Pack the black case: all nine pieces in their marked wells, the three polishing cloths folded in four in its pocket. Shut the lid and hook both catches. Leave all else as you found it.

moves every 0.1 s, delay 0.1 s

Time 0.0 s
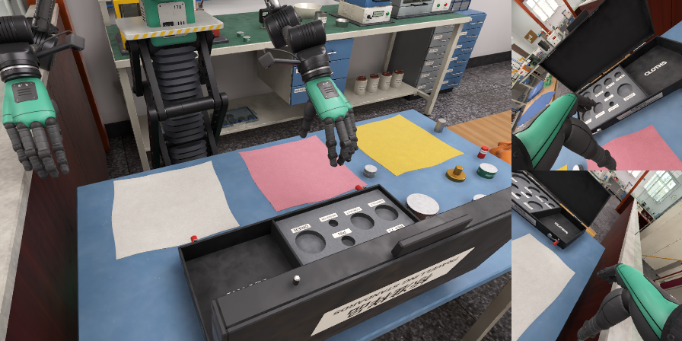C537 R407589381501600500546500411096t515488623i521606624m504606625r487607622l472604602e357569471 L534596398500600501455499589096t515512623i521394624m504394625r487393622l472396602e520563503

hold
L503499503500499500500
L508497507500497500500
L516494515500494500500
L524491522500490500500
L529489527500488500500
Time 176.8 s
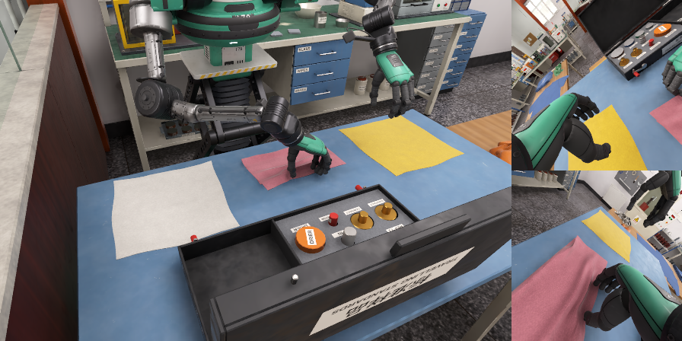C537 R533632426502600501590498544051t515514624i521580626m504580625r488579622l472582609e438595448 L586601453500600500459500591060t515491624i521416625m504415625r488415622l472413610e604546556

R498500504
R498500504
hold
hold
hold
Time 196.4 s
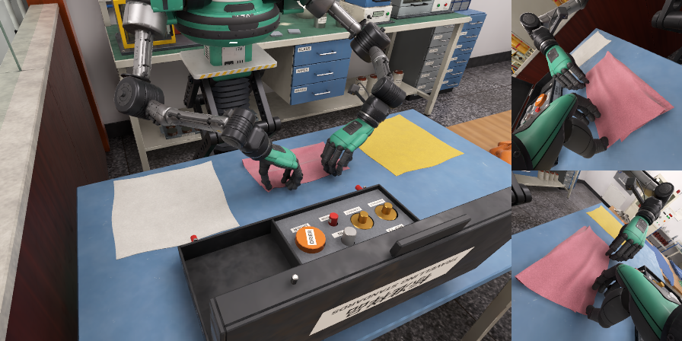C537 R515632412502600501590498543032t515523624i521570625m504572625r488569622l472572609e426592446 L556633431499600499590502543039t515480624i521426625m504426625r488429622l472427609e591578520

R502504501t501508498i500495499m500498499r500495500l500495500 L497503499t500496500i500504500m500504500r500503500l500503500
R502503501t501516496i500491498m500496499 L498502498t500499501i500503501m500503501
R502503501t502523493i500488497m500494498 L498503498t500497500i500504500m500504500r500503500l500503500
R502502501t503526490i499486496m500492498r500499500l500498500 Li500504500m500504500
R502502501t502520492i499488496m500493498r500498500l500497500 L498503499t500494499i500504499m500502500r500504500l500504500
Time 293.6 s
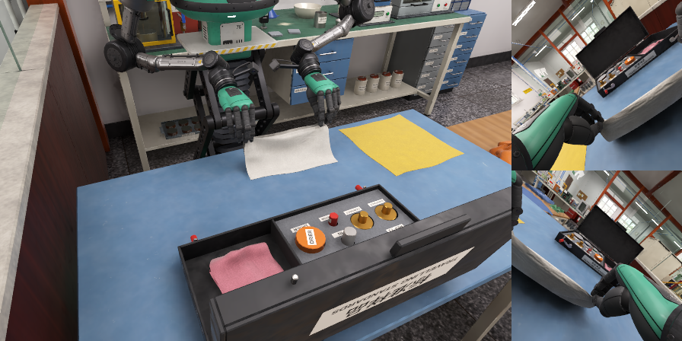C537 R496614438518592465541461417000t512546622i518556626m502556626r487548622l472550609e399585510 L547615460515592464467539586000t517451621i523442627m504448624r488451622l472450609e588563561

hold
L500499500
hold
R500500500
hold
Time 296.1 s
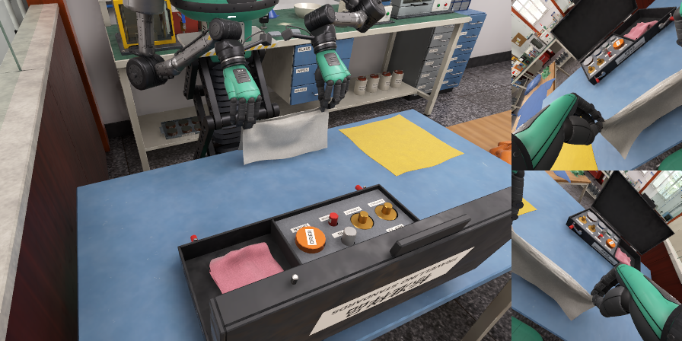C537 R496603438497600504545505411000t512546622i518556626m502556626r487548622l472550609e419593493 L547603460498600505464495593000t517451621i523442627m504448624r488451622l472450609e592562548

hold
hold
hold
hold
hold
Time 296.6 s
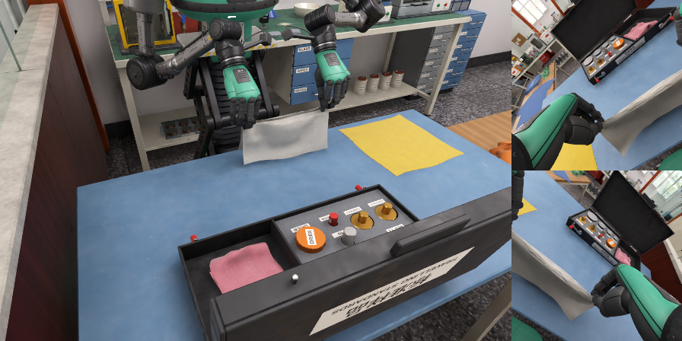C537 R496603438497600504545505411000t512546622i518556626m502556626r487548622l472550609e419593493 L547603460498600505464495593000t517451621i523442627m504448624r488451622l472450609e592562548

hold
hold
hold
hold
hold
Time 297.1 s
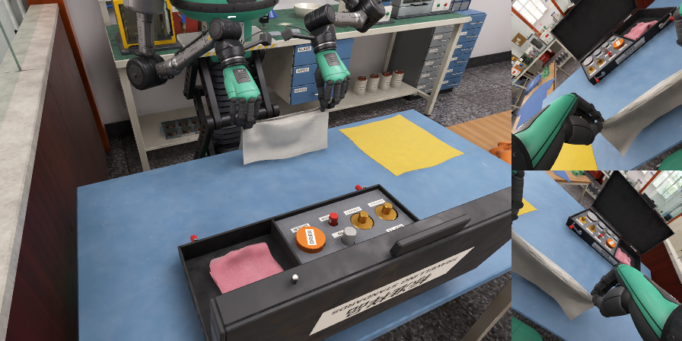C537 R496603438497600504545505411000t512546622i518556626m502556626r487548622l472550609e419593493 L547603460498600505464495593000t517451621i523442627m504448624r488451622l472450609e592562548

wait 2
R500501499 L500500499
R501502497 L501502497
R502504494 L503504494
R504505491 L505505491
R505505488 L506505488
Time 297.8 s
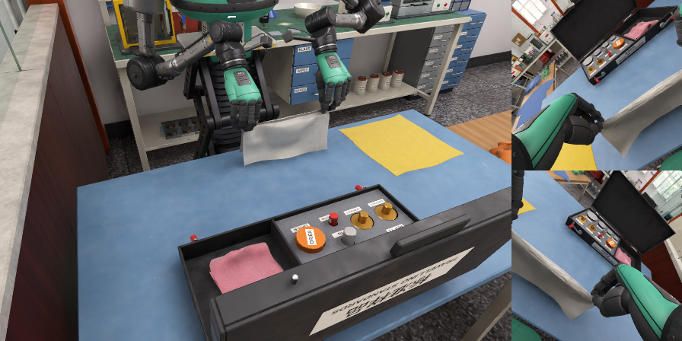C537 R497604436497600504545505411000t512546622i518556626m502556626r487548622l472550609e420593493 L548604458498600505464495593000t517451621i523442627m504448624r488451622l472450609e592563547

R506504486e502500486 L506504486
R506503486e501499483 L506503486
R506503485e500498481 L506502486
R506502485e503499484 L507502486
R506501486e505499487 L507501486
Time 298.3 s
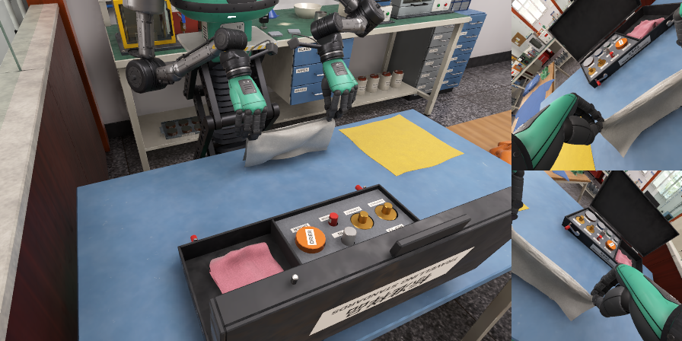C537 R500607428497600504545505411000t512546622i518556626m502556626r487548622l472550609e422592484 L551606450498600505464495593000t517451621i523442627m504448624r488451622l472450609e590565542

R506501486 L507501486
R506501485 L507500486500500500500
R506501486 L506500486
R506500486 L506500486
R506500487e506498489 L506500487
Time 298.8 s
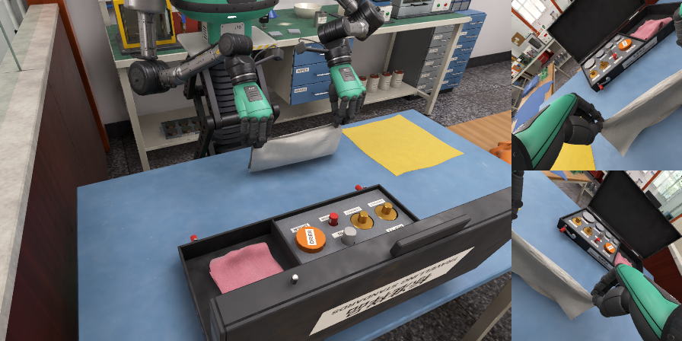C537 R503607422497600504545505411000t512546622i518556626m502556626r487548622l472550609e425592480 L554606444498600505464495593000t517451621i523442627m504448624r488451622l472450609e590566538

R505500488e503497487 L506500489
R504500491e501498490 L504500492
R502500494e501499494 L502500494
hold
hold
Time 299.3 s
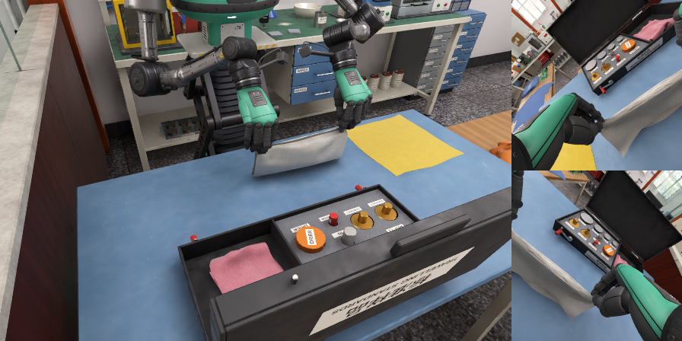C537 R505607417497600504545505411000t512546622i518556626m502556626r487548622l472550609e427591475 L556607439498600505464495593000t517451621i523442627m504448624r488451622l472450609e589567534

hold
hold
hold
hold
hold
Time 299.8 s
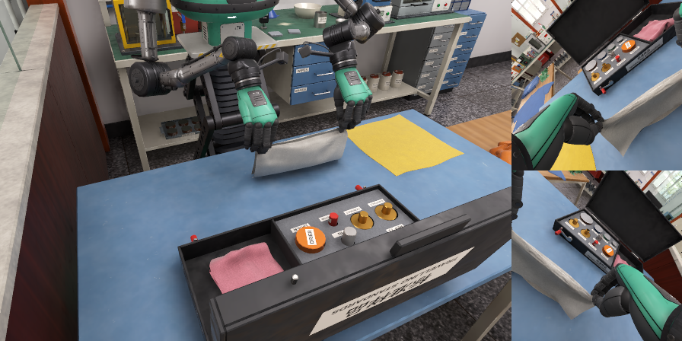C537 R505607417497600504545505411000t512546622i518556626m502556626r487548622l472550609e427591475 L556607439498600505464495593000t517451621i523442627m504448624r488451622l472450609e589567534

hold
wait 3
R501500499 L501500499
R501500497 L502501497
R502501495 L503502495
R503503493 L504503492
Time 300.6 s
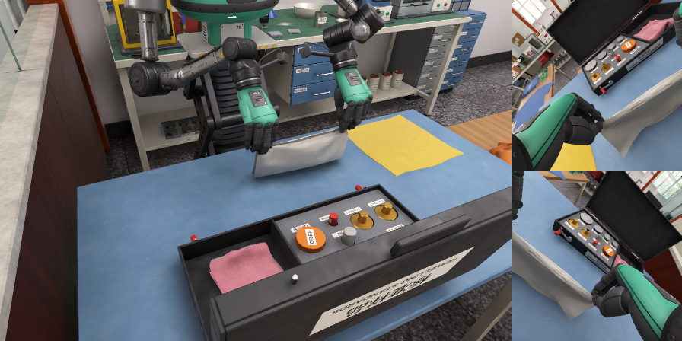C537 R506607416497600504545505411000t512546622i518556626m502556626r487548622l472550609e427591475 L557607438498600505464495593000t517451621i523442627m504448624r488451622l472450609e589567534

R505505490501500500500 L505504490501500500500
R506506488502500501500e503495486 L506506488502500500500
R506506487503500501500e500493480 L506507487503500501500
R505507487503500501500e502493483 L506509487503500501500
R505509487503500502500 L505510488503500501500
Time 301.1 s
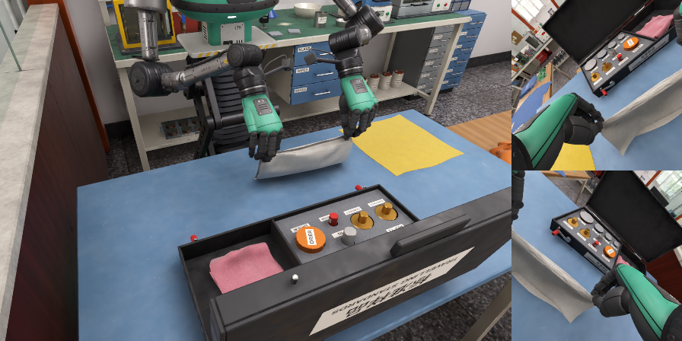C537 R508610411496600507545508411000t512546622i518556626m502556626r487548622l472550609e429588468 L559610432497600508464491593000t517451621i523442627m504448624r488451622l472450609e587569529

R505510488504500502500 L505510489503500501500
R505510489504500502500 L505511489504501502500
R505510489504500502500e506494487 L505511489504500502500
R504511490504500502500e502492483 L505512490504500502500
R503512490504500502500e503493485 L504512490504500501500
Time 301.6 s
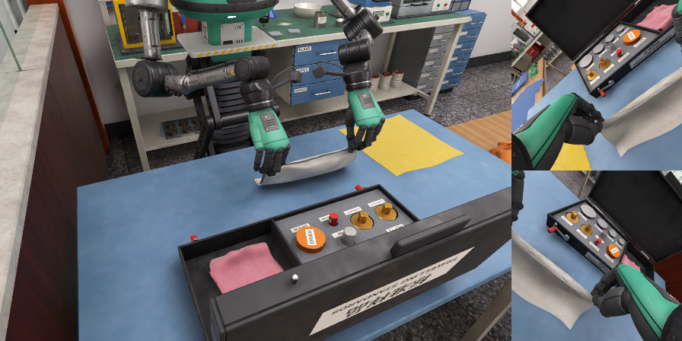C537 R511616405492599514544516412000t512546622i518556626m502556626r487548622l472550609e433585461 L562616427494599515465484592000t517450621i523442627m504448624r488451622l472450609e584570522

R504512491504500502500 L504513491504500501500
R504512491504500501500 L504513492504500501500
R504512492503500501500e505494491 L505514493504500501500
R503513492503500501500e501492488 L504514493503500501500
R502514493e501493490 L503514493
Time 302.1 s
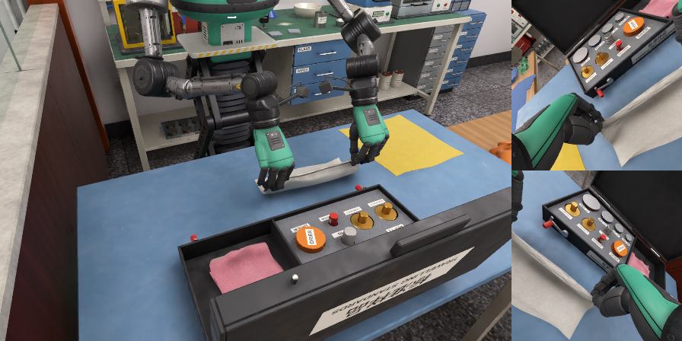C537 R513622401490597521544523413000t512546622i518556626m502556626r487548622l472550609e436583458 L564622423492597522465477591000t517450621i523442627m504448624r488451622l472450609e581570517

R502513494501501501500 L502514494
R502511496 L502512496500500500500
R502509497500500500500 L502510498
R501507498 L501507499
R500504499 L501504499
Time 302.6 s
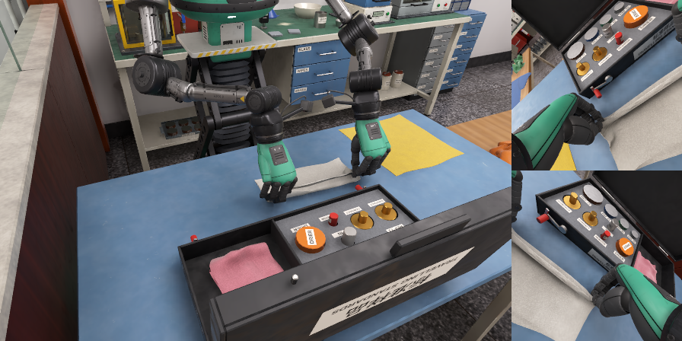C537 R514628398489597523543525413000t512546622i518556626m502556626r487548622l472550609e437581455 L565629420491597523466475591000t517450621i523442627m504448624r488451622l472450609e579571514

L500501499
L500500500
hold
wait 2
Rt506517492i502484493m502492496r500502500l500502500 Lt501486493i497518493m501504498r500498500l500498500
Rt504503499i502493497m502496498r500506500l500505500 Lt499500500i498509497m501499500r500495500l500495500
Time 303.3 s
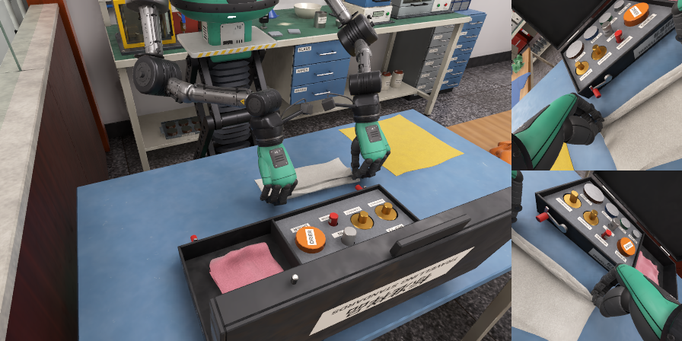C537 R514629398489597523543525413000t512546622i518556626m502556626r487548622l472550609e437581455 L565630420491597523465475591000t517450621i523442627m504448624r488451622l472450609e578571514

Rt503492502i502499499m501499499r500507500l499507500 Lt498511503i498503498m500496501r500492500l500494500
Rt503491503i501500499m501499499r500506500l501505500 Lt498513504m500495501l500495500
Rt503491503l500504500 Lt498514504l500496500
Rt502493502i501502500m500502500r500504500l501504500 Lt499510502i499500499m500496500r500497500l500495500
R500499499t500497500i500502500 L500499499t500503500i500498500m500498500
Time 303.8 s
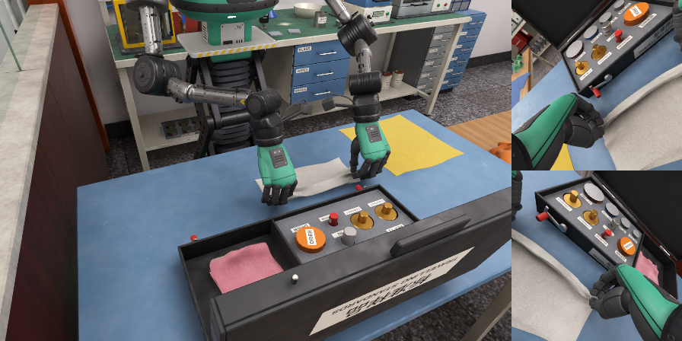C537 R514629398489597523543525413004t515537625i521556625m504556625r487556622l472558609e437581455 L565630420491597523465475591005t515464625i521444625m504443625r488443622l472443609e578571514

Ri500503500m500503500r500503500l500503500 Li500497501m500498500r500498500l500497500
Rt499499499m500503500r500502500l500503500 Lt500500499i501497501m500498500r500498500l500498500
Ri500502500l500502500 Lr500498500
L500499500t500501500m500499500
Rt500498500i500502500m500502500r500502500l500502500 Lt500502500i500497500m500498500r500497500l501497500
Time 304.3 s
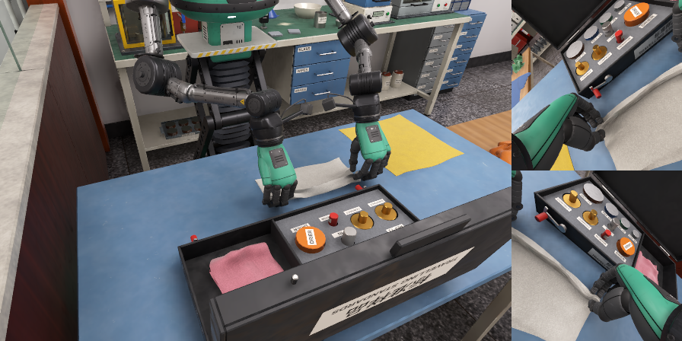C537 R514629398489597523543525413011t515534624i521559625m504560625r487560622l473562609e438581455 L565630420491597523465475591011t515466624i521441626m504440625r488440621l472438609e578571514

hold
R501499500
hold
Rt500498500i500502500m500502500r500502500l500502500 Lt500502500i500498500m500498500r500498500l500498500
hold
L500499500
hold
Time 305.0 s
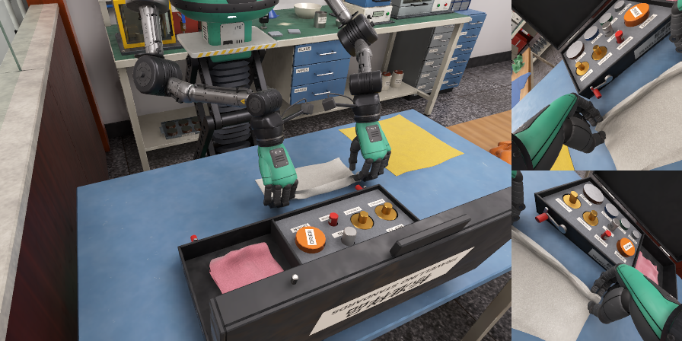C537 R514629398489597523543525413017t515531624i521563625m504563625r487563622l472566609e438581455 L565630420491597523465475591018t514469624i521437626m504437625r488436622l473434609e578571514

Rt500497500i500503500m500502500r500502500l500502500 Lt501502500i500498500m500498500r500498500l500498500
hold
R500499499t500498500
Lt500501500
hold
R500498501 L500498500
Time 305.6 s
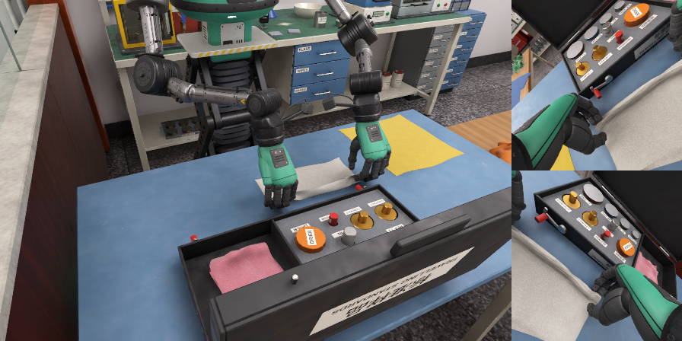C537 R514629397489597523543525413022t515528624i521566625m504565625r487565622l472568609e438581455 L565630420491597523465475591022t515471624i521435626m504435625r488434622l473432609e578571514

R500497501t500499500i500501500m500501500r500502500l500501500 L500496500t500501500i500499500m500499500r500499500l500499500
R499494500 L500494500
R499492500t500498500i500501500m500502500r500502500l500502500 L500492500t500502500i500498500m500498500r500498500l500498500
R500489500 L500489500r500499500
R500487500t500498500i500502500m500502500r500502500l500502500 L500487500t500502500i500498500m500498500r500498500l500498500
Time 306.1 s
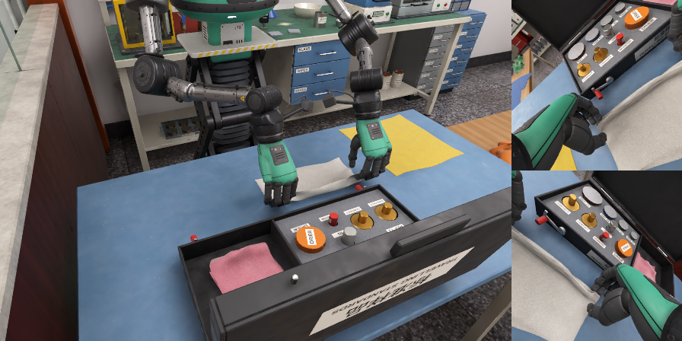C537 R514627397489597522543525413024t515527624i521567625m504566625r487567622l472569609e438581455 L565627420491597523465476591024t515472624i521434626m504434625r488433622l473431609e579571514

R500484500 L500484500
R500483500t501498500i500502500m500502500r500502500l500502500 L500483500t500502500i500498500m500498500r500498500l500498500
R501484500 L500485500
R500487500t500498500i500502500m500502500r500502500l500502500 L500487500t500502500i500498500m500498500r500498500l500498500
R500491500 L500491500t500502500
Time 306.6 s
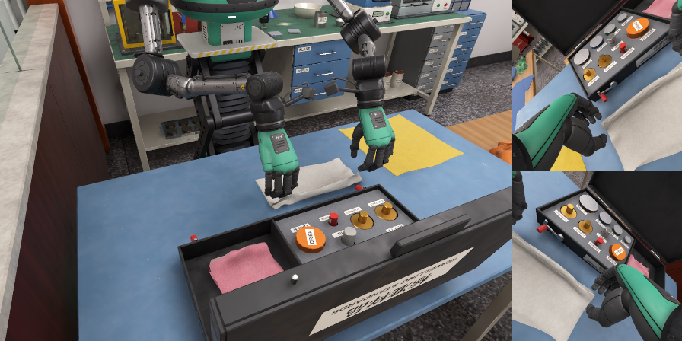C537 R514619397489597522543525413029t515525624i521569625m504569625r487570622l472571609e438580453 L565620420491597523466476591029t515475624i521431626m504431625r488430622l473428609e580569514

R500494500 L500493500
hold
hold
hold
hold
R500499501 L502498502m500499500l500499500
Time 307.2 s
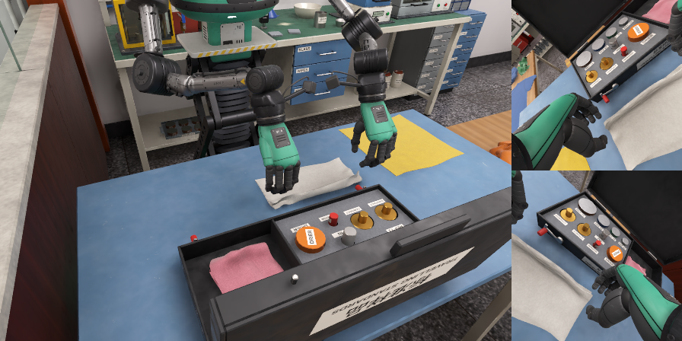C537 R514616397489597523543525413032t515524624i521570625m504570625r487571622l472572609e438579452 L566617420491597523465475591032t515477624i521430626m504430625r488429622l473427609e581568513

Rt500499500l500501500 L505495504t500501500i500499500r500499500
R501499502 L510492509
R502498503 L513489513499500500500t500502500m500499500r500499500l500499500
R503498505500499500500 L516487517497500499500e516492521
R504498506500497499500m500501500 L517486520495500498500i500499500m500499500r500499500l500499500
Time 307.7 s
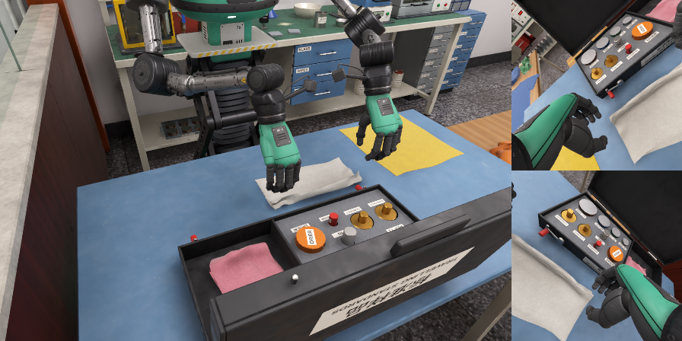C537 R515616398489597523543525413032t515523624i521570625m504570625r487571622l472573609e438580453 L570613424492597522465477591034t515478624i521429626m504428625r488428622l472426609e584567517

R505498507499495499500 L517487523494500497500l500499500
R506497508499492499500 L516488524493499497500t500501500i500499500m500499500r500499500l500498500
R506497509499490498500 L516489524492499497500r500499500l500499500
R506498509500488497500t500499500i500501500r500501500l500501500 L515489524492499497500t500502500i500499500m500499500r500499500l500499500
R507498509499486497500 L514490525493500497500
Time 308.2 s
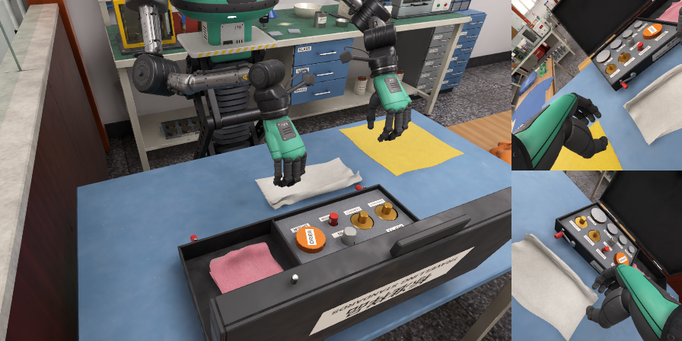C537 R518615403489597520557523421033t515523624i521571625m504571625r487571622l472573609e437580453 L580607436497600508463492593037t514479624i521427626m504427625r488426622l472425609e593561537

R507498509499485497500 L514491526494500498500i500498500m500499500r500499500l500499500
R507499509499485497500 L514491527494499498500
R507500509499484497500 L513491526495499498500
R507500509499483496500 L511492525
R507500509499482496500 L509494522
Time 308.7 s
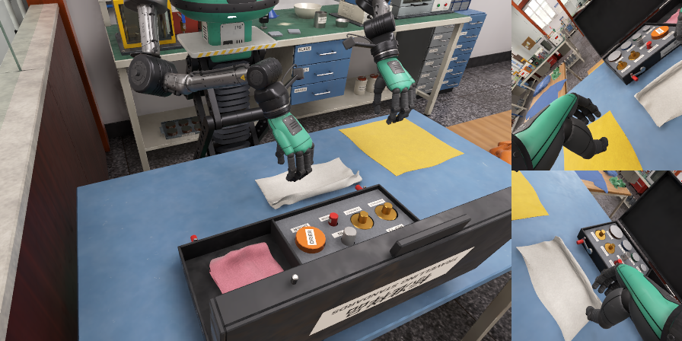C537 R522614407489598515576518437034t515522624i522571625m504571625r487572622l472574609e435580453 L586602448501600498463502593040t514480624i522426626m504426625r488426622l472424609e598551552

R507501509499481496500 L506496516
R507501509499481496500t500499500i499501500m500501500r500501500l500501500 L504497510
R507502509499481497500
R507502508499481497500i500501500
R507502508499481496500 L500500500
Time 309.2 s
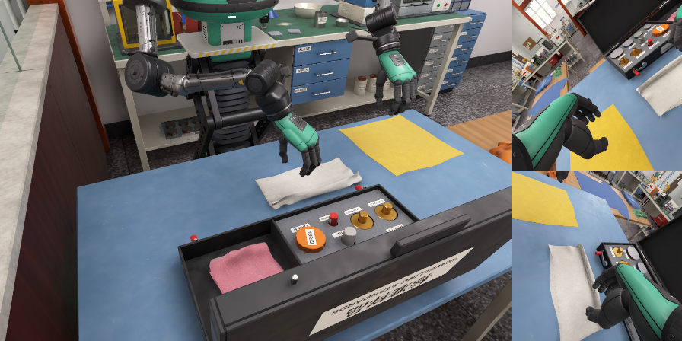C537 R526615412491599508595511470036t515522624i521572625m504572625r487573622l472575609e434579452 L588601454501600499462501593040t514480624i521425626m504426625r488426622l472424609e600540559

R507502508499481496500
R507503508499482496500
R508503508499482496500
R508504507499482496500
R507505507499483497500m500501500
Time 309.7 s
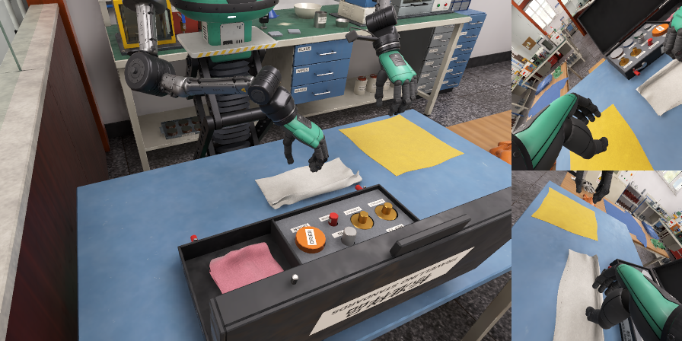C537 R530617415496600504600504499036t515521624i521572625m504572625r487573622l472575609e435579451 L588601454501600499462501593040t514480624i521425626m504426625r488426622l472424609e600540559

R506506506499484497500
R506507506500485497500
R506508505500485497500
R505509504499486497500t500499500i500501500r500501500l500501500
R503510503499488497500
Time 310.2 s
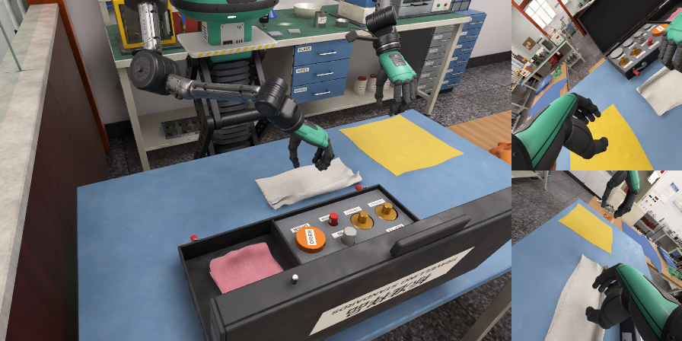C537 R533620418500600502596499528037t515521624i521572625m504573625r487573622l472575609e438577449 L588601454501600499462501593040t514480624i521425626m504426625r488426622l472424609e600540559

R503510503499490498500
R502509502500493499500
R502509501500495499500
R500508500
R500507501
